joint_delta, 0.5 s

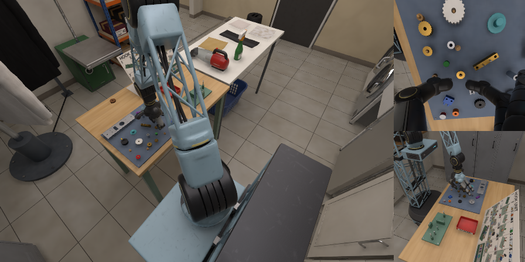R joints 31 39 7 118 -11 24 -5, 573 -232 40, 0 1 -100, 99 -17 -1, 25, tips 0 -25 158, 30 124 157, 0 23 160, -30 125 157. Torso joints 579. Base. Camera -15 144 863, 36 -47 -81, -80 -60 0

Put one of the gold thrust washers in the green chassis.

R487529491493497477507501t500500500i500500500m500500500r500500500 B500500500
